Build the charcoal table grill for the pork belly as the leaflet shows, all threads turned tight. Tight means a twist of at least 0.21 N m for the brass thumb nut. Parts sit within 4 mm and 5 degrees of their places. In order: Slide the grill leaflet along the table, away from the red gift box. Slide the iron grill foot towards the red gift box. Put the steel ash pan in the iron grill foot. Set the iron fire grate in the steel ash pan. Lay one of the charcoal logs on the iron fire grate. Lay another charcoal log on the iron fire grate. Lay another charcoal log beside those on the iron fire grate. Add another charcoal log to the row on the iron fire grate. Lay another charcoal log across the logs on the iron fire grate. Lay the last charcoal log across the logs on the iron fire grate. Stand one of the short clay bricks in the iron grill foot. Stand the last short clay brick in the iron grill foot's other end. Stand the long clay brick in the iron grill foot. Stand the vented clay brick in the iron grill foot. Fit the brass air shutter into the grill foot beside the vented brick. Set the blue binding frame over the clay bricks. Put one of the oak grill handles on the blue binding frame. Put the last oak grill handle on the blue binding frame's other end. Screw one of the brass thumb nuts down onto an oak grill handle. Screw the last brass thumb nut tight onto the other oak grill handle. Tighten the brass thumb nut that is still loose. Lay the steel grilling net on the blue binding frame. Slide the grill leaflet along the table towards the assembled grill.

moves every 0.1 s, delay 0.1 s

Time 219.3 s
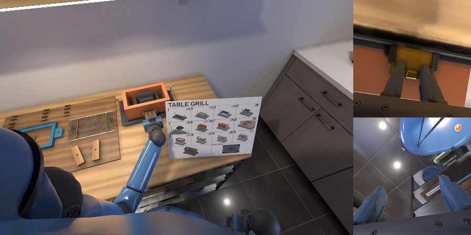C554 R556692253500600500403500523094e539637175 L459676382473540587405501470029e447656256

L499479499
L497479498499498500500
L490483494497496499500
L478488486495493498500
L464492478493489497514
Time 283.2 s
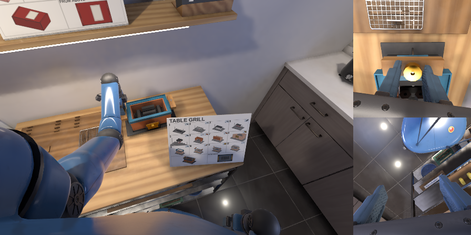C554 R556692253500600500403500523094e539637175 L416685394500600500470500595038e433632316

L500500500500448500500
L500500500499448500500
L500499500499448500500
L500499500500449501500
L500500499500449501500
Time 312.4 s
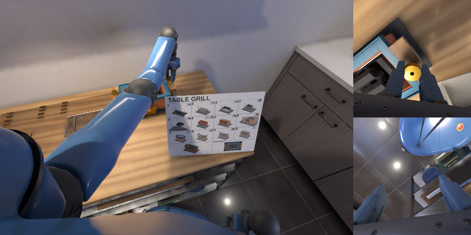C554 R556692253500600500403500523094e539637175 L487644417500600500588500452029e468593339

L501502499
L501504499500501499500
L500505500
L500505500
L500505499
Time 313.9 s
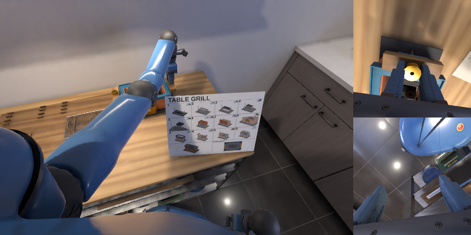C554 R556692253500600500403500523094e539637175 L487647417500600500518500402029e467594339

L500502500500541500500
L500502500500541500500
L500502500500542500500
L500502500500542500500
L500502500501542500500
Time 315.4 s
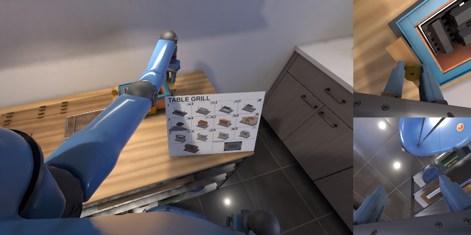C554 R556692253500600500403500523094e539637175 L487647417500600500419500558029e467594339

L500502500500541500500
L500502500500542500500
L500502500500542500500
L500501500500541500500
L500502500500541500500
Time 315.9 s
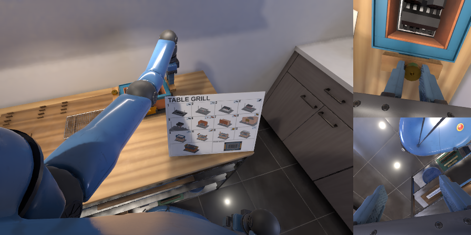C554 R556692253500600500403500523094e539637175 L487647417500600500484500599029e467594339

L500501500500542500500
L500501500500542500500
L500502500500542500500
L500502500500541500500
L500501500500541500500
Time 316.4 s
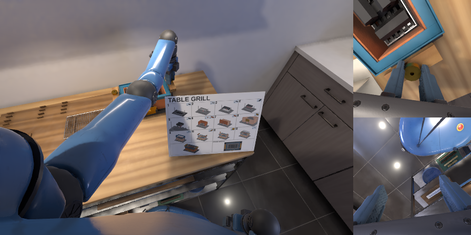C554 R556692253500600500403500523094e539637176 L487647417500600500559500581029e467594339

L500502500500542500500
L500502500500542500500
L500501500500541499500
L500501500500541499500
L500502500500532500500
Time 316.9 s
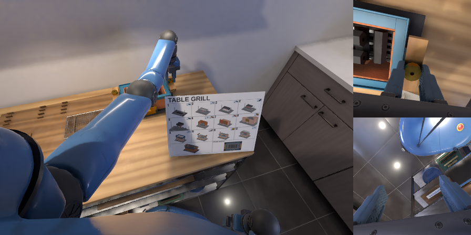C554 R556692253500600500403500523094e539637175 L487647416500600500599500515029e467594339

L501501500500516500500
hold
hold
L500500500500500500510
hold
hold
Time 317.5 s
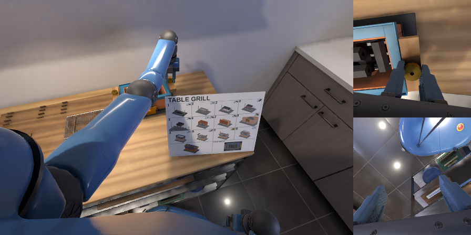C554 R556692253500600500403500523094e539637175 L487647416500600500600500501029e468594339

hold
hold
hold
L500499500500496500500
L500500500500478500500
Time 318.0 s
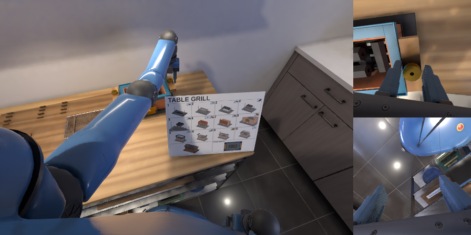C554 R556692253500600500403500523094e539637175 L487647416500600500600500502039e467594339

L500501500500458500500
L500501500500450500500
L500500500500449500500
L500499500500448500500
L500499499500448500500
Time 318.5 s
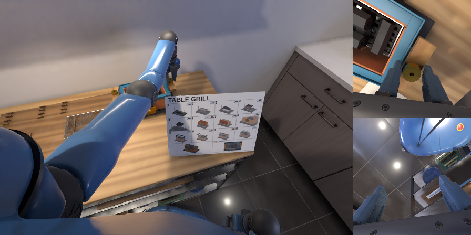C554 R556692253500600500403500523094e539637175 L487647416500600500568500573039e467594339

L500500499500449500500
L500500500500449500500
L500500500500448500500
L500500500500448500500
L500500500499448500500
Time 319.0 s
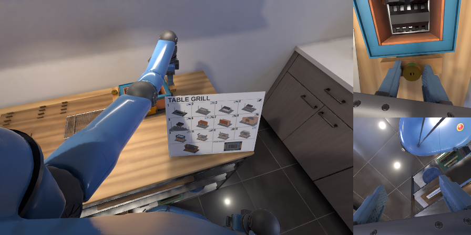C554 R556692253500600500403500523094e539637175 L487647416500600501476500597039e467595339

L500499500499449500500
L500499499500449500500
L500499499500448500500
L500500500500448500500
L500500500500448500500
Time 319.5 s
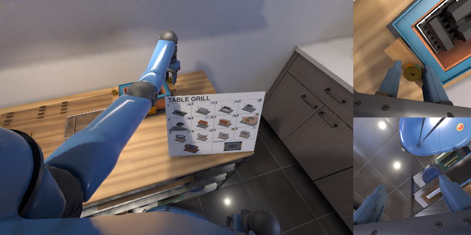C554 R556692253500600500403500523094e539637175 L487647416500600500406500534039e467595339

L500500500500449500500
L500500500500449500500
L500499500500448500500
L500499500500448500500
L500500500500449499500
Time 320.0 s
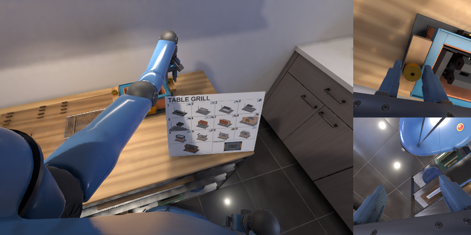C554 R556692253500600500403500523094e539637175 L487647416500600500419500441039e468594339

L500500500500449499500
L499500500500448500500
L500499500500448500500
L500499499500449500500
L500500499499448500500
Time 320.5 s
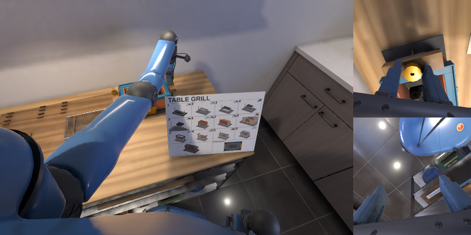C554 R556692253500600500403500523094e539637175 L487647416500600501504501400039e467595339

L500500500500448500500
L500499501500452500500
L500500500500470500500
hold
hold
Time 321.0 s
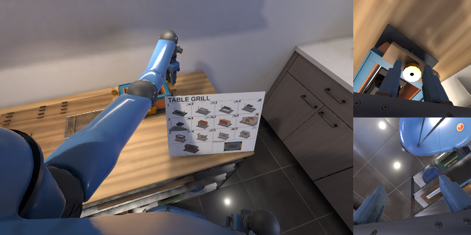C554 R556692253500600500403500523094e539637175 L487647416500600500572500430039e467594339

L500499500500500500485
hold
hold
L500500499
hold
hold
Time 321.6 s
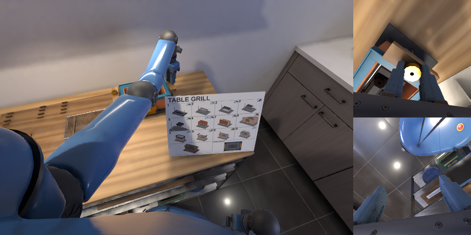C554 R556692253500600500403500523094e539637175 L487647416500600500572500430029e467595339

L500500499500504500500
L500500499500522500494
L500500500500541500500
L500500500500550500500
L500500500500552500500
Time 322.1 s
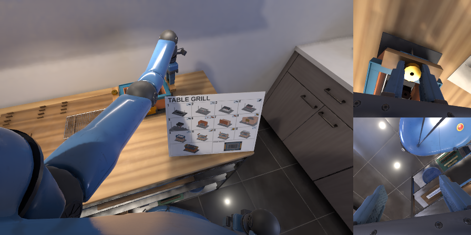C554 R556692253500600500403500523094e539637175 L487647416500600500528500404029e467594339

L500500500500552500500
L500500500500551500500
L500500500500551500500
L500500500500552500500
L500500500500552500500
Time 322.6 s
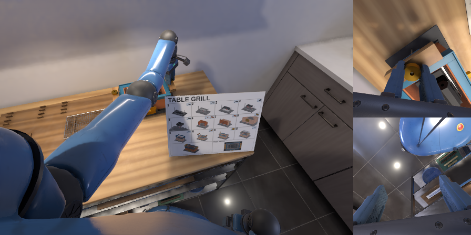C554 R556692253500600500403500523094e539637175 L487647416500600500436500424029e468594339

L500500500501552500500
L500500500501552500500
L500500500500552500500
L500500500500552500500
L500500500500551500500
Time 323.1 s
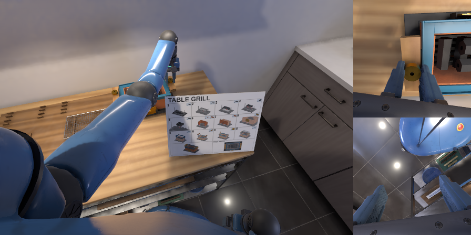C554 R556692253500600500403500523094e539637175 L487647416500600500401500511029e467595339

L500500500500551500500
L501500500500552500500
L501500500500552500500
L501500500500552500500
L501500500500552500500
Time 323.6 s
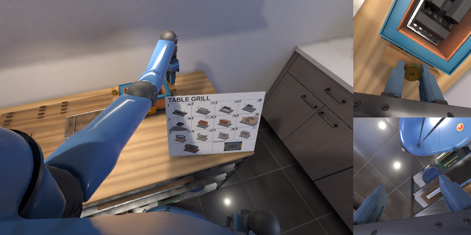C554 R556692253500600500403500523094e539637175 L487647416500600500454500589029e468594339

L501500500501552500500
L501500500501552500500
L501500500500551500500
L501499500500551500500
L501499500500552500500
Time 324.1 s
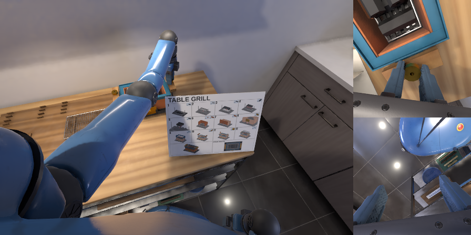C554 R556692253500600500403500523094e539637175 L487647416500600500548500588029e468594339

L501499500500552500500
L501499500500552500500
L501499499500552500500
L501499499500548500500
L501499499500530500500
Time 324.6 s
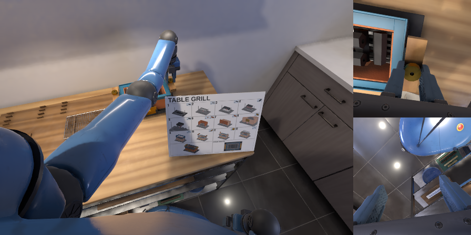C554 R556692253500600500403500523094e539636175 L487647416500600500599500511029e468594339

hold
hold
L501499499500500500500
hold
L500499499500500500510
L500499499500500500509
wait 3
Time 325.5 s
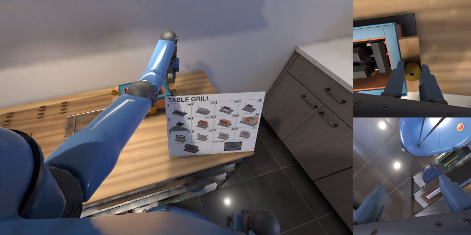C554 R556692253500600500403500523094e539637175 L487647416500600500600500501029e467594339

hold
hold
L500500500
L500500500500496500500
L500500500500478500500
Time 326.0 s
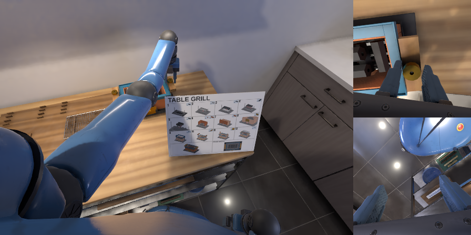C554 R556692253500600500403500523094e539637175 L487647416500600500600500503038e467594339

L500500500500459500500
L500499500500450500500
L500499500500448500500
L500499500500448500500
L500500500500448500500
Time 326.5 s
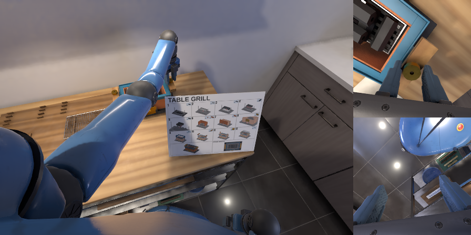C554 R556692253500600500403500523094e539637175 L487647416500600500560500580038e467594339

L500500500500448500500
L500500500500449500500
L500499500500449500500
L500499499500448500500
L500500499500448500500
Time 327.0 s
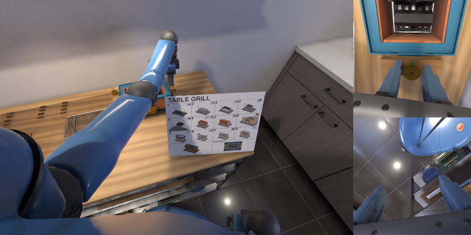C554 R556692253500600500403500523094e539637175 L487647416500600501467499594038e468595339

L500500500500448500500
L500499500500449499500
L500499500500449499500
L499500500499448500500
L499500500499448500500
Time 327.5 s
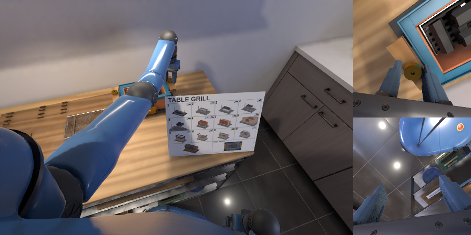C554 R556692253500600500403500523094e539637175 L487647416500600500403500525038e468594339

L500499500500449500500
L500500500500449500500
L500500500500448500500
L500499500500448500500
L500499499500448500500
